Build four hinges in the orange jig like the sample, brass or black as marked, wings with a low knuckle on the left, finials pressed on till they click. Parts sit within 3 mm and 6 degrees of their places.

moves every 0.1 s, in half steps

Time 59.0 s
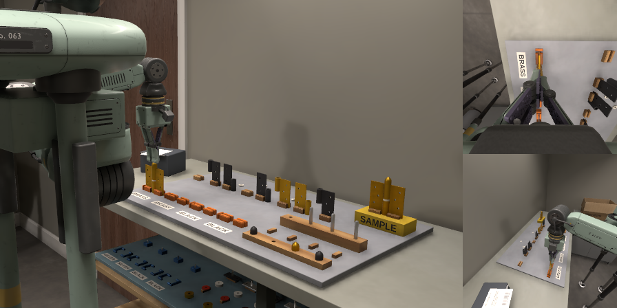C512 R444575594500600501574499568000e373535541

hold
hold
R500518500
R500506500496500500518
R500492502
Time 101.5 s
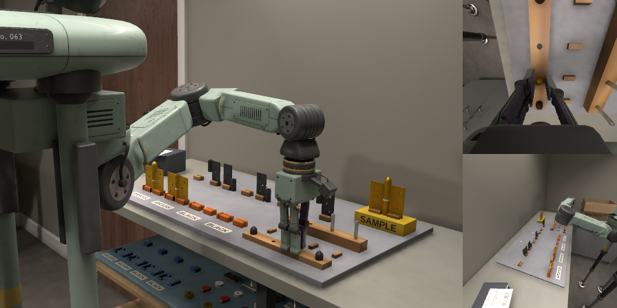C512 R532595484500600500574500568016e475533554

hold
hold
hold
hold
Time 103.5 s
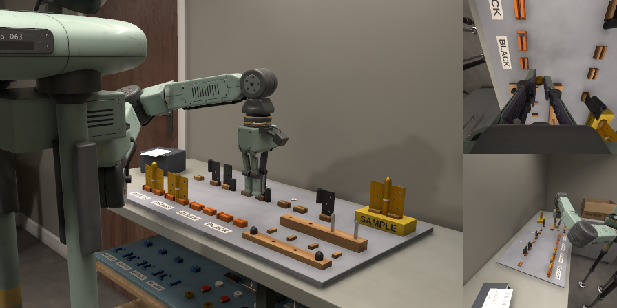C512 R512579534501600500574499567013e432537566

R432490577e404486488
R429490573e410502488
R427492569e410496480
R427492569e411482470
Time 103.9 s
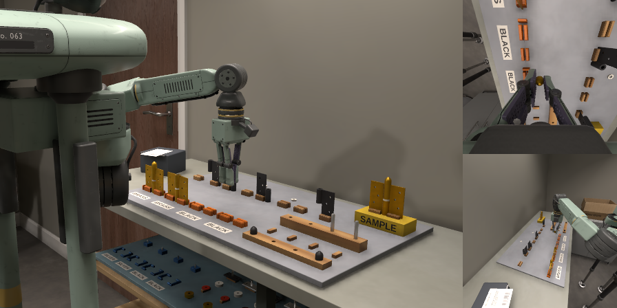C512 R496577550501600500574500567013e411536563

R421490566
R421490562e423508472
R419492560e423490460
R417494558e427488457
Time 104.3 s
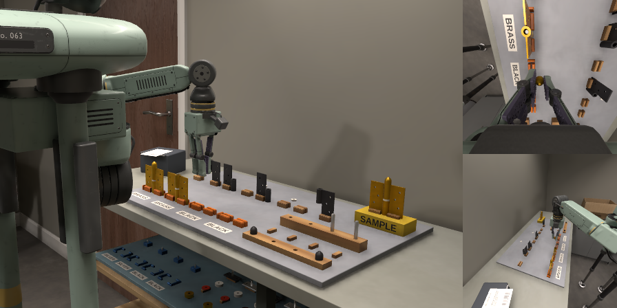C512 R478575563501600500574500568013e393535555

R419494554e437504463
R429496549e449500465
R447500535e463480465
R468502519e478482476
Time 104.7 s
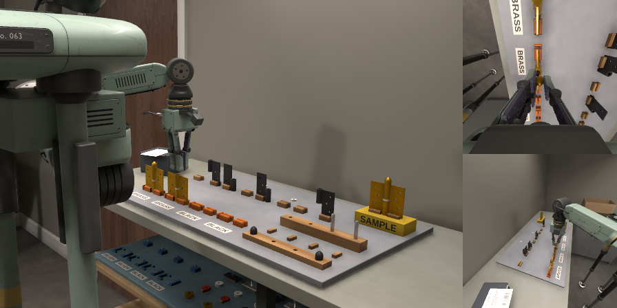C512 R464575572500600500574500568013e380534547

R486504510
R496508504
hold
hold
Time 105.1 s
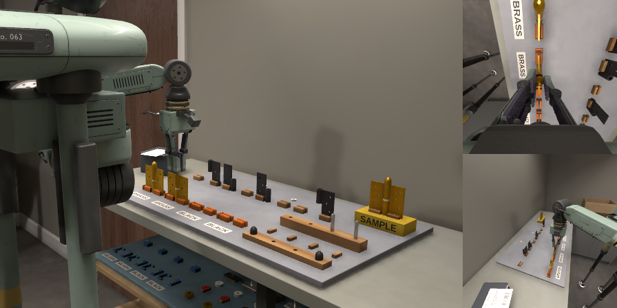C512 R463576573500600500574500568013e379534546

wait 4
R500502498
R498504498
R498508500
R500510500
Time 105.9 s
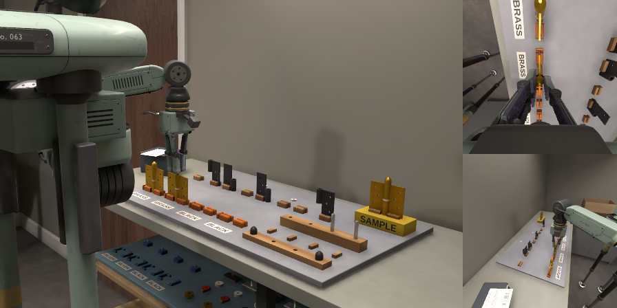C512 R463577573500600500574500568013e379534545

R502512500
R500508500
R500504500
R500502500500500500510
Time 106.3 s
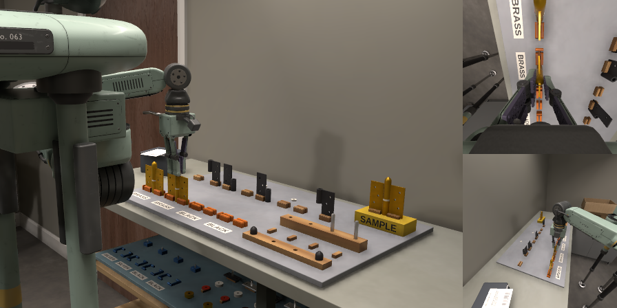C512 R463578573500600500574499567013e379535546

R500502500500500500506
hold
hold
hold
hold
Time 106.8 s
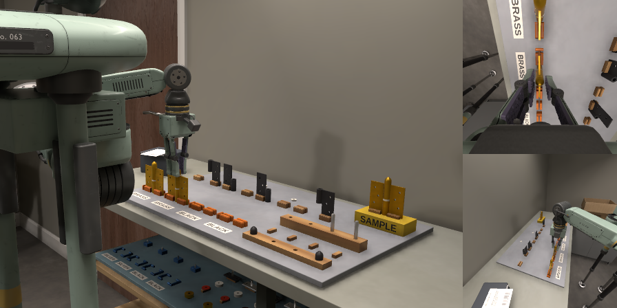C512 R463579573500600500574499567020e378535546

R500480500
R500464500500500500480
R500474500
hold
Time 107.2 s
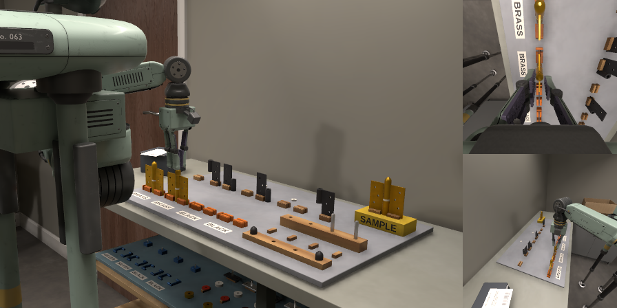C512 R463574573500600500574499567013e379533545

hold
hold
hold
hold
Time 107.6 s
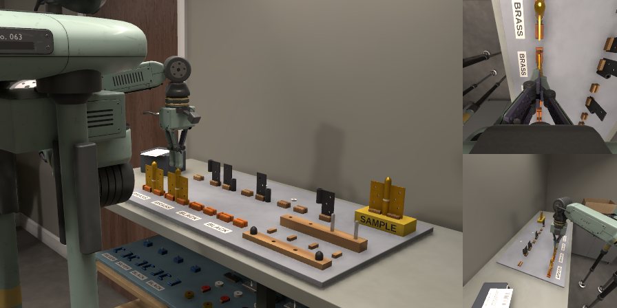C512 R463574573500600500574499567000e379533545

R500506500
R500514500
R500518500
R500518500
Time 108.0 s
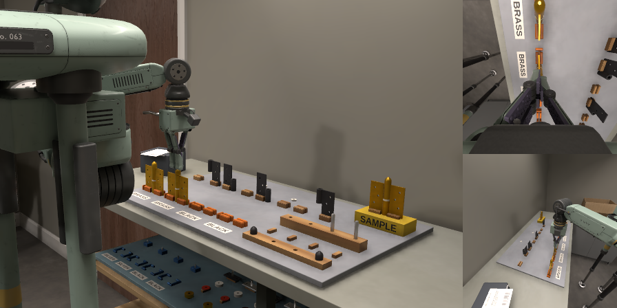C512 R463575573501600501574499568000e379533545

R500526500
R500530500
R500530498
hold
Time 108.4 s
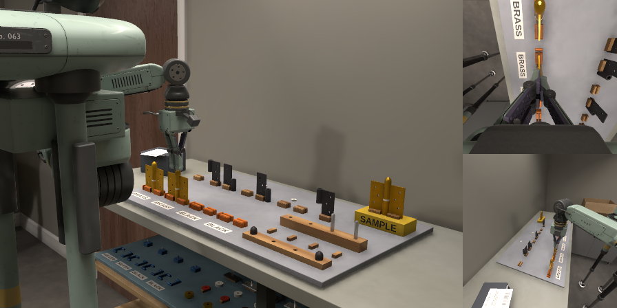C512 R463576573501600502574498568000e379534545

hold
R500518500
R500506500496500502518
R502492500
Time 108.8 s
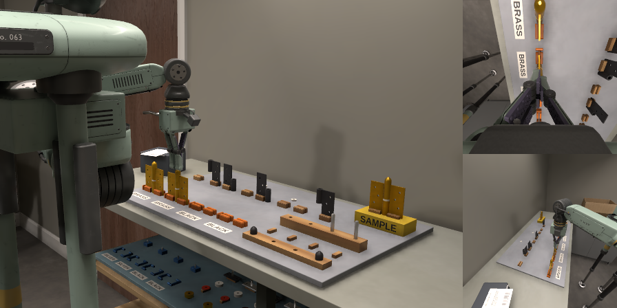C512 R463575573500600500574500568000e379534545

R502480500
R508478508
R520484518
R539492537
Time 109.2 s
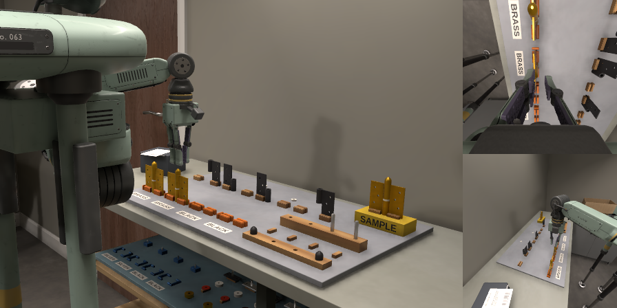C512 R466571576500600500574500568018e382532547

R557498553
R567502561
R571504567
R571506569
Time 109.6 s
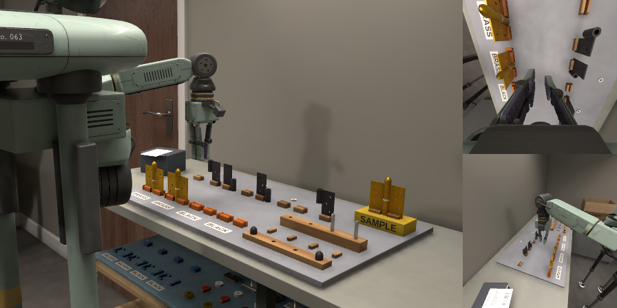C512 R481572590500600499574501568018e397531556

R573508567
R569510563
R563514559
R545520545
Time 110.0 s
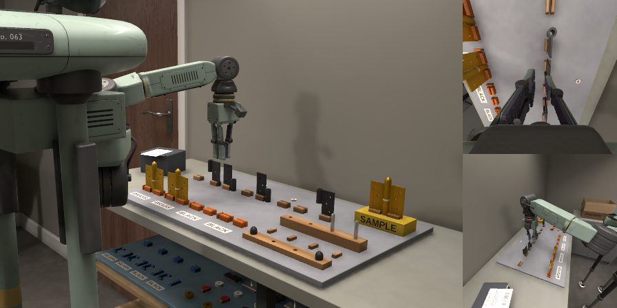C512 R495574603500600499574501568018e415532563

R527526527
R514534512
R504542504
R500538500
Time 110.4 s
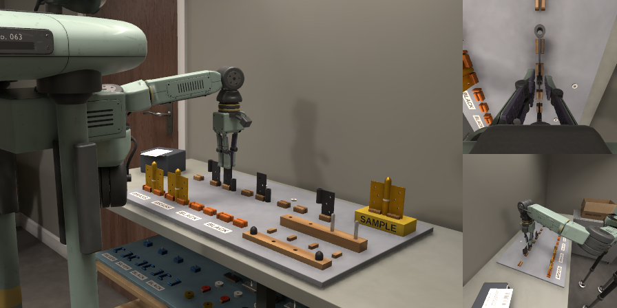C512 R497582606500600500574500568018e419536565

R500528500
R500514500
hold
hold
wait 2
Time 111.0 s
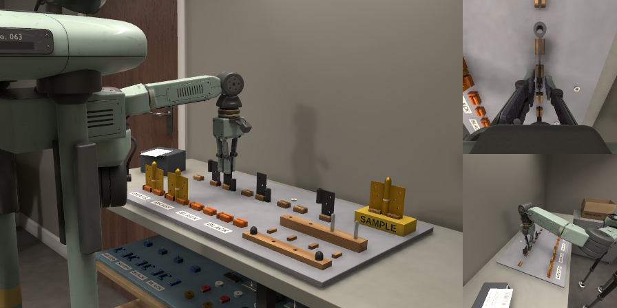C512 R497585606500600500574500568018e418538565

R498498500
R498498500500500500482
hold
hold
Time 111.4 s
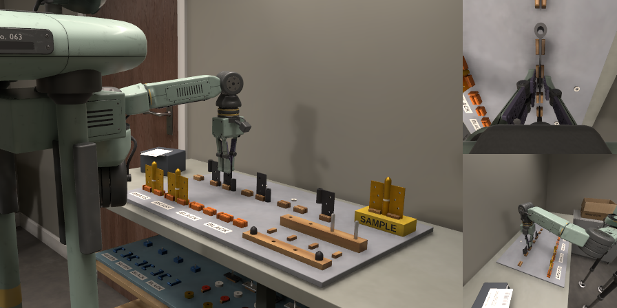C512 R497584606500600500574500568011e418538565

hold
hold
hold
hold
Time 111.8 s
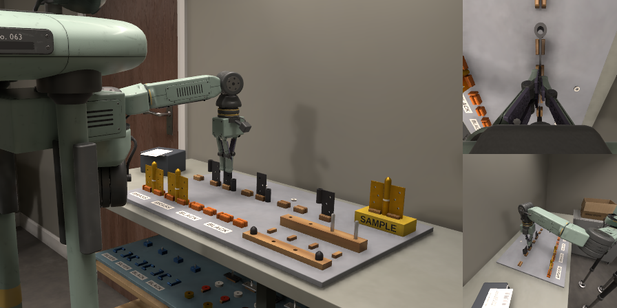C512 R497584606500600500574500568002e418538565

hold
R500498500
R500484500
R500468500
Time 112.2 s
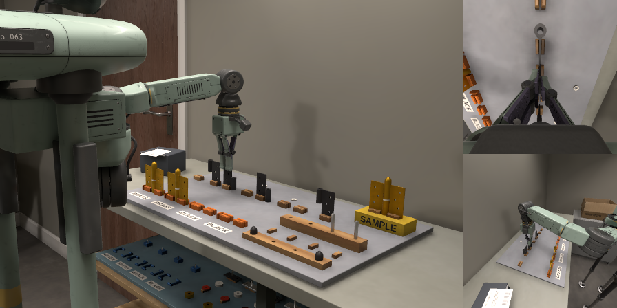C512 R497582606500600500574500568002e418537565

R500460500
R498462498
R496470490
R490482478
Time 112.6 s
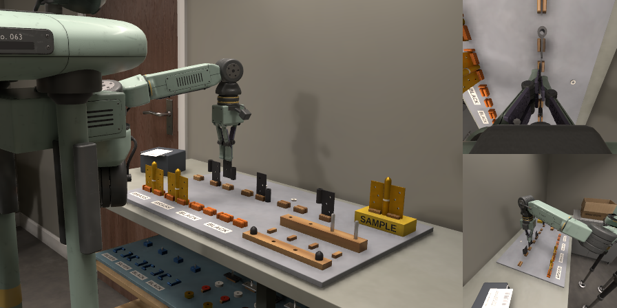C512 R496575604500600500574500568002e418533564

R481492456
R473498435
R467500423
R466504417
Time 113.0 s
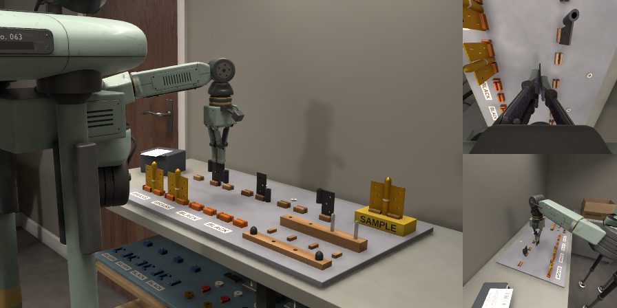C512 R491575590500600501574499568002e408532561

R468506417e446488477
R466508417e448490477
R466508417
R468508417
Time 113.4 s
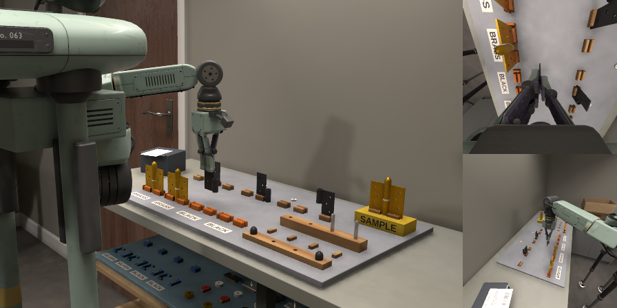C512 R483577572500600501574499568002e397530556

R468508419
R471510427
R479510448
R487510468
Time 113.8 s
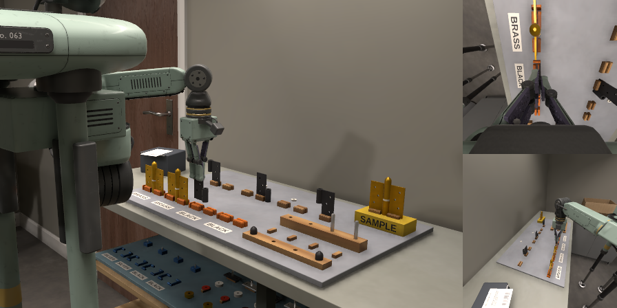C512 R478579558500600500574500568002e389530551

R494508486
R498506496
R500504500
hold
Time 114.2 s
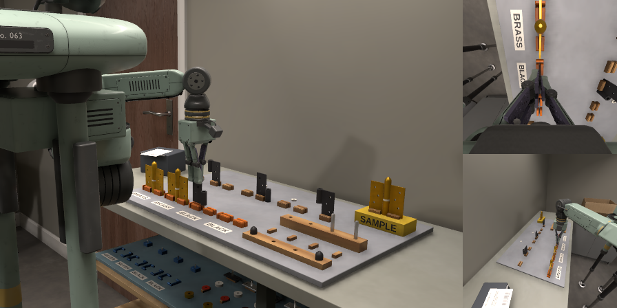C512 R477580557500600500574500568002e388531551

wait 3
R500502500
R500504500
R500506500
R500508498
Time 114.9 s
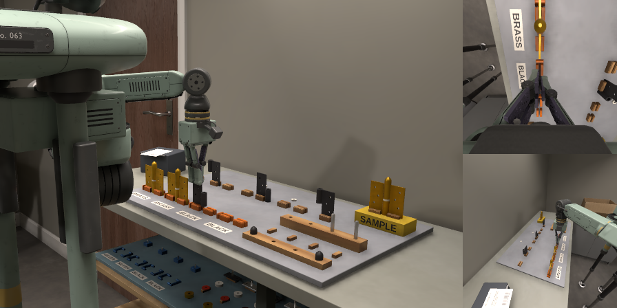C512 R477581557500600500574500568002e388531551

R500510500
R500510500
R500512500
R500512500
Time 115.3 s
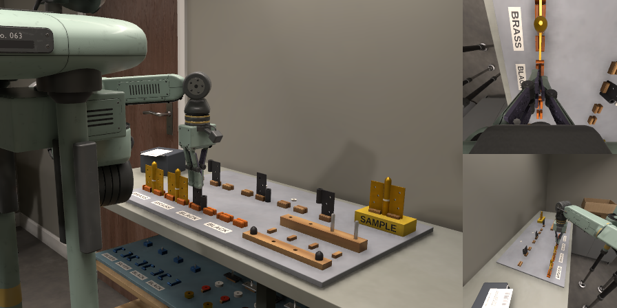C512 R477583557500600500574500568002e388533551

hold
R500502500500500500512
hold
hold
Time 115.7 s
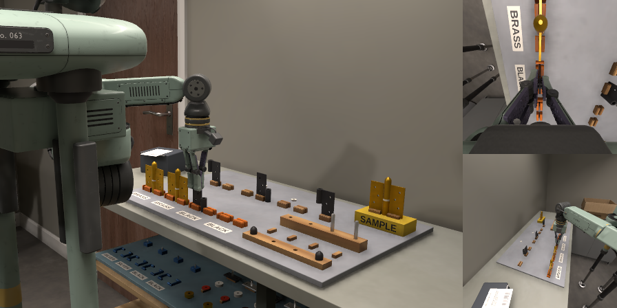C512 R477584557500600500574500568009e388533552

hold
hold
hold
R500486500
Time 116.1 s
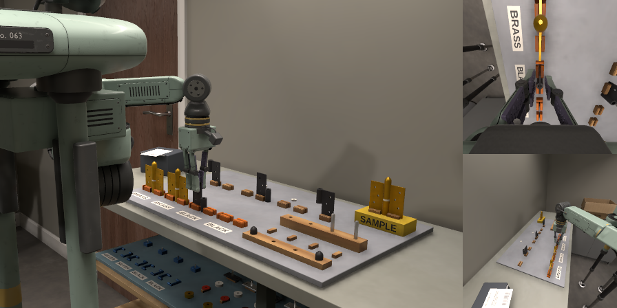C512 R477584557500600500574500568018e388533552

R500472500500500500503
R500466502
R500466500
R510472492
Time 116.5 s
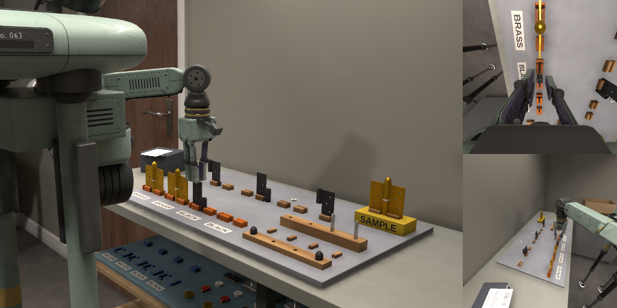C512 R477578557500600500574500568021e388530551

R522480484
R545488471
R565494457
R579496448e583496536
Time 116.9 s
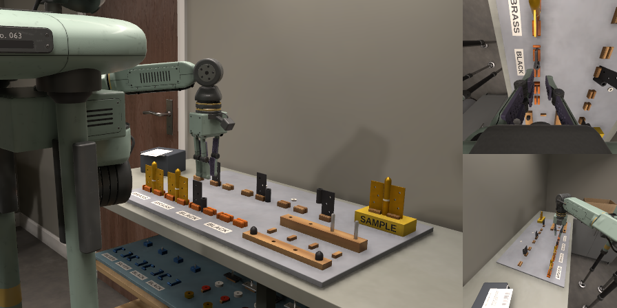C512 R487574551500600500574500568021e397526554

R581498446e591502536
R581500446e592494526
R581500444e598508526
R583502442e602510522
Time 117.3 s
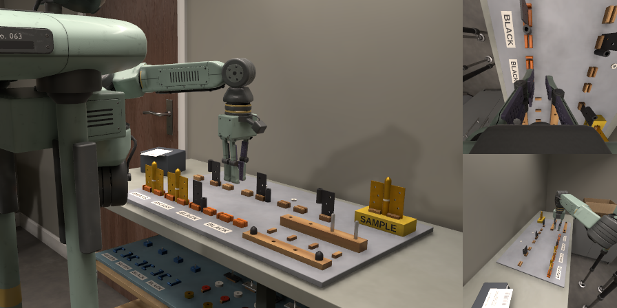C512 R505574539500600500574500568021e418526561

R585502446
R583502446e600502504
R581502446e604518504
R581504446e600510494
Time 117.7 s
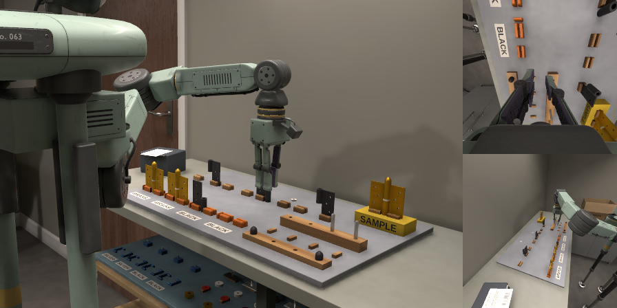C512 R523575527499600500574501568021e442527562

R583506446
R583506444
R581506446
R579510448
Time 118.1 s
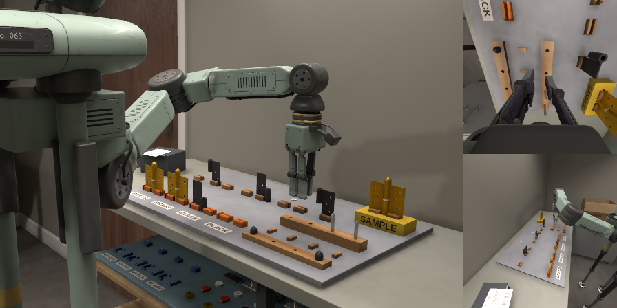C512 R542576514499600500574501568021e463526557

R571512453
R551518467
R530524481
R514536492
